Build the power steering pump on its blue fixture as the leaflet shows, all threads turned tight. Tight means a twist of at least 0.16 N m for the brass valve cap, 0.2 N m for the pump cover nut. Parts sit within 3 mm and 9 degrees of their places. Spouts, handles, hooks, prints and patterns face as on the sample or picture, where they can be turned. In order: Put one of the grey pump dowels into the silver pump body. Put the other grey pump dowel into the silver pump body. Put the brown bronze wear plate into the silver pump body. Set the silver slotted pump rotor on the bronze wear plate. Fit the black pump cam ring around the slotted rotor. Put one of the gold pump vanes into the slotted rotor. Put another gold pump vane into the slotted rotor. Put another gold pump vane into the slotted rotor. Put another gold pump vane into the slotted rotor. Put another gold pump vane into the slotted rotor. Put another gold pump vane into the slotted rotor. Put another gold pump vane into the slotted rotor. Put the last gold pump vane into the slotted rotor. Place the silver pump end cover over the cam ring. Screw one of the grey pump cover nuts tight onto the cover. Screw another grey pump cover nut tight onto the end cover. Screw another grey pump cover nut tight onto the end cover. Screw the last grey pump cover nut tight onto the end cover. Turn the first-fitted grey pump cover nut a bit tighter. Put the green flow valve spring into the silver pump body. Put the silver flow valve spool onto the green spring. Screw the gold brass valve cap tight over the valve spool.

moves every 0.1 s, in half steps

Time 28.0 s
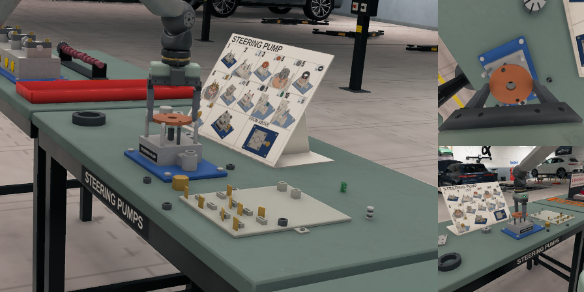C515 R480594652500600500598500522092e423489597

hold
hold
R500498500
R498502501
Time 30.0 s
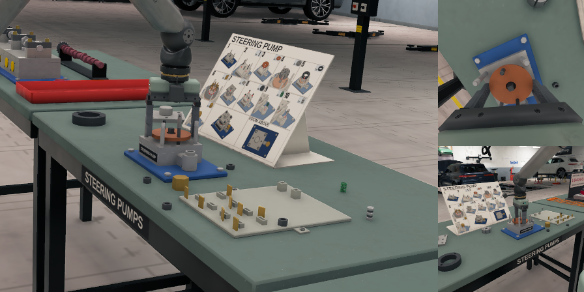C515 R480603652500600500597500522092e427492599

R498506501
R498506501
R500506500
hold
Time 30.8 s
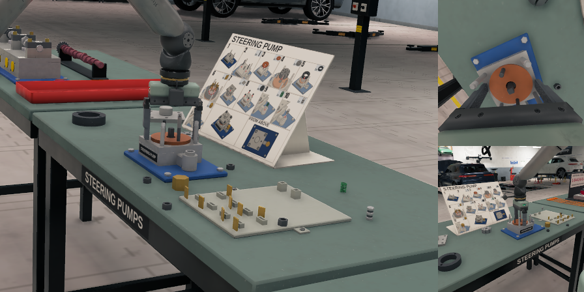C515 R480605652500600500598500522103e428493600

hold
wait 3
R500466500
R499432503
R502422512
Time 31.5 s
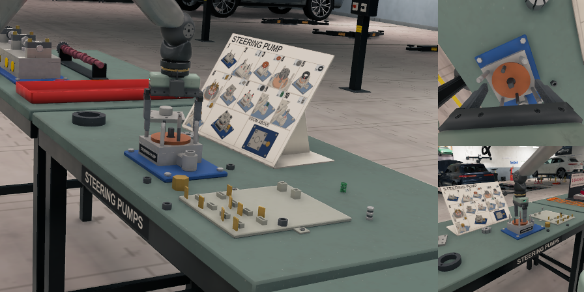C515 R480597652500600500598500522103e425490598

R506432530499500498477
R510464560
R513498584
R519526595
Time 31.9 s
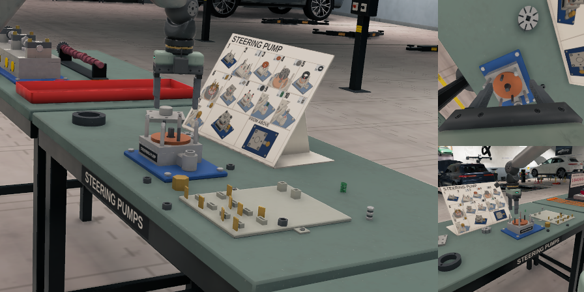C515 R481588661500600500598500522080e426493603

R518534597
R518538597500500500500
R518540597
R518540597
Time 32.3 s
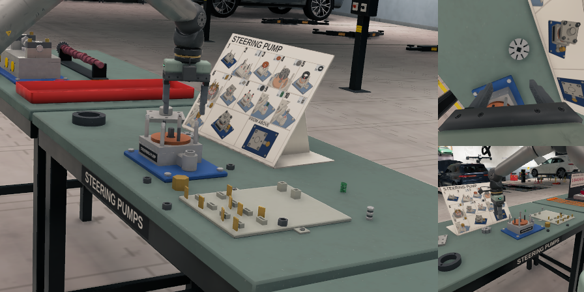C515 R485596683500600499598500522080e434507619

R516542592
R510552568
R508554542
R504532518
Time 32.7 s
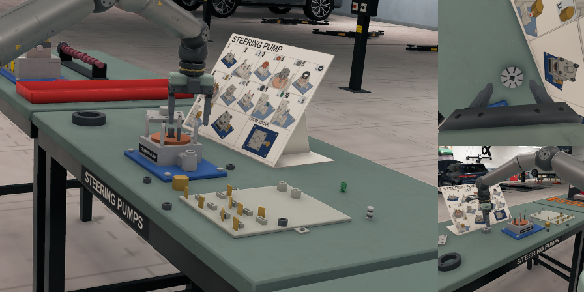C515 R488608701500600499598500522080e437523631

R502510506
R500500500
hold
R500502500
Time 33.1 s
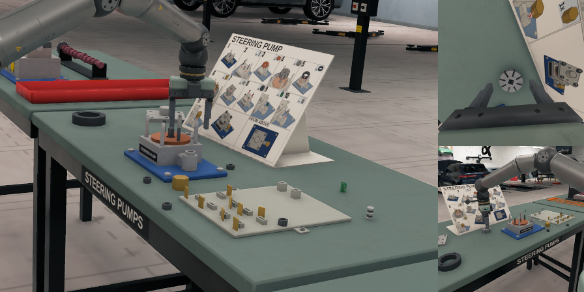C515 R488609702500600500598500522080e438524632

R500514500
R500530500
R500536500
R500532500
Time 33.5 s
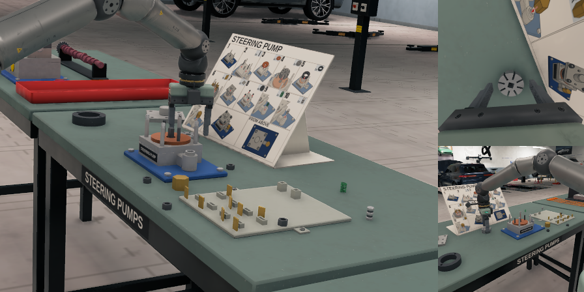C515 R488615702500600500598500522080e438526633

R500520500
hold
hold
R500500500503500501460
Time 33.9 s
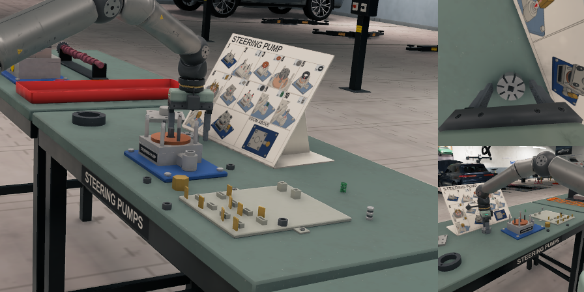C515 R488617702500600500598500522080e439527633

R500500500503500501460
R500500500500500500460
R500500500500500500490
R500500500500500500490
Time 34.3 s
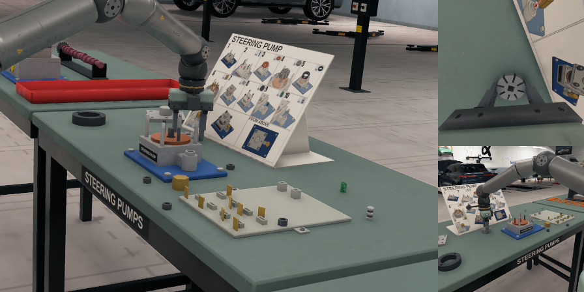C515 R488617702500600501598500522057e439527633

R500500500500500500490
hold
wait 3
R499472498
R499442492
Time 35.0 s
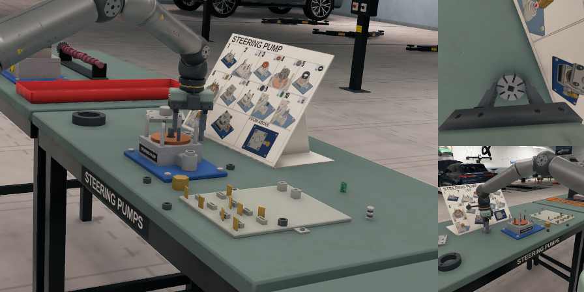C515 R488616702499600501598500522057e439526632

R497414478499500498500
R494404464497498499500
R492410450498488501500
R489430441500474500500
